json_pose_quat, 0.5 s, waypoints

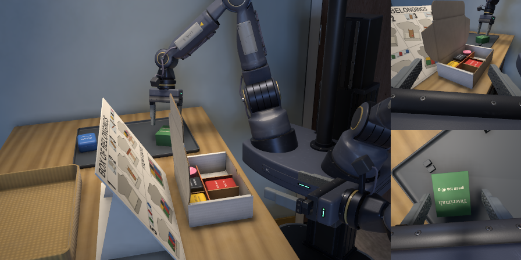R 326 -419 75, 24 16 -96, 52 -85 -1, 83. L 509 220 173, 3 -100 -7, -99 -2 -13, 110. Base. Camera 1075 589 586, -61 -69 -40, -74 67 -4
{"right": {"position": [0.326, -0.419, 0.075], "rotation": [0.044, -0.952, -0.268, -0.138], "gripper": 0.083}, "left": {"position": [0.509, 0.220, 0.173], "rotation": [0.443, 0.491, -0.542, 0.518], "gripper": 0.110}, "base": [0.000, 0.000, 0.000]}

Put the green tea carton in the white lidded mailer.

{"right": {"position": [0.320, -0.414, 0.073], "rotation": [0.036, -0.953, -0.272, -0.125]}, "left": {"position": [0.509, 0.221, 0.173]}}
